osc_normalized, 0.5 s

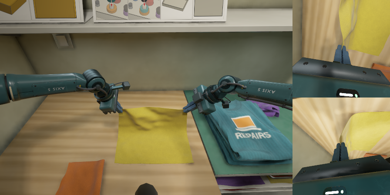R 574 -180 938, 24 53 -81, -95 -5 -31, 2. L 568 119 942, 29 -26 -92, -96 -2 -30, 2. Base. Head 0 40. Camera 115 0 1393, 77 0 -64, 0 -100 0

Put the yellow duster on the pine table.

[-0.289, -0.012, -0.115, -0.017, -0.061, -0.037, 1.00, -0.260, 0.001, -0.115, 0.014, -0.087, -0.010, 1.00, 0.000, 0.000, 0.000, 0.000, 0.000]
